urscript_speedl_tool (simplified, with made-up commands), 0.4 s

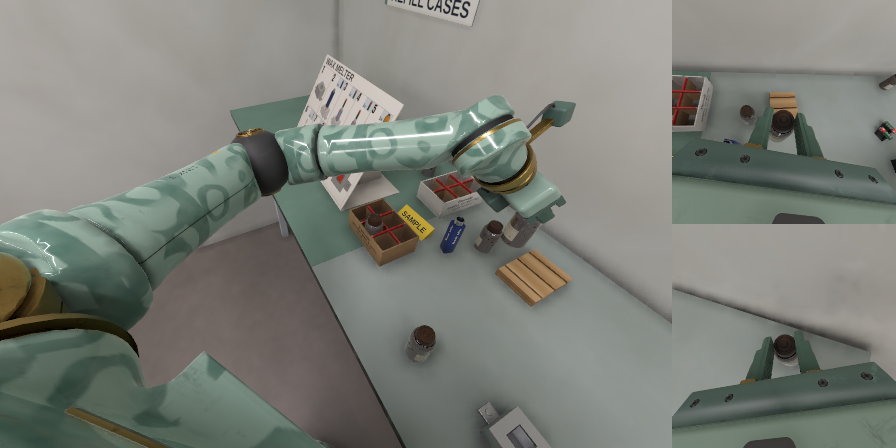R 722 430 -53, 39 66 64, 86 -1 -52, 29. L 320 294 317, 73 66 16, 21 1 -98, 30. Base. Camera 1364, 0 73 69, 100 0 0

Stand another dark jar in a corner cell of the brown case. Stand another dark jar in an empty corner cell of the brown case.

right: speedl(in_tool([0.000, 0.000, 0.000, 0.00, 0.00, 0.00]), a=5)
right: rq_move(255)
left: speedl(in_tool([-0.100, -0.185, -0.105, 0.17, 0.01, -0.15]), a=5)
left: rq_move(255)
set_base([0.000, 0.000, 0.000])
